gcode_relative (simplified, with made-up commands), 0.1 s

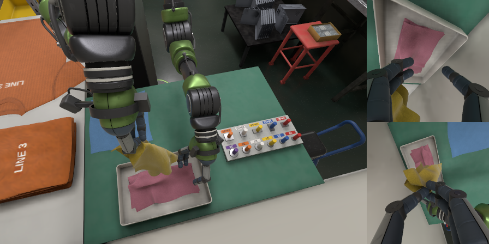R 699 37 361, 5 0 -100, -98 18 -5, 0, tips 0 -6 146, 12 5 148, -12 3 147. L 744 147 124, 28 -38 -88, 93 34 15, 51, tips 0 35 145, 12 -34 147, -12 -34 147. Base. Camera 861 95 707, -45 11 -89, 24 97 0

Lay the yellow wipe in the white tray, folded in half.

T1 G91 G1 X-0.4 Y-0.9 Z2.6 A-0.1 B-0.4 C0.0 S0.0
T2 G91 G1 X-5.7 Y0.0 Z3.7 A-3.1 B-1.1 C0.8 S51.4
